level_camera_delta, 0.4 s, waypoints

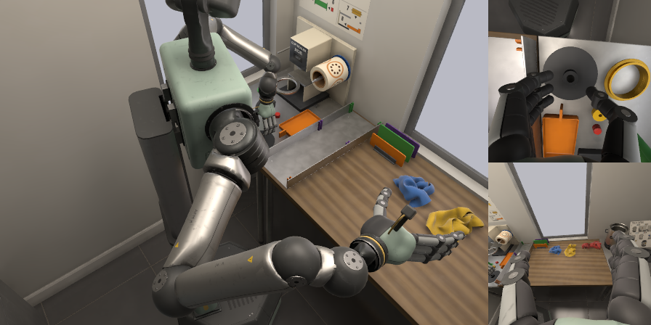R 304 644 414, 75 29 60, 62 3 -79, 126, tips 0 -75 145, 23 74 147, 0 74 147, -23 74 147. L 30 1215 1276, -12 99 -9, -58 0 81, 52, tips 0 36 144, 23 -33 146, 0 -34 146, -23 -33 146. Base. Camera 1317, -3 75 66, 100 4 0

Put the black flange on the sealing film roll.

R500500500500500500500 L496550498500500500486t500492500i500508500m500508500r500508500 B500500499
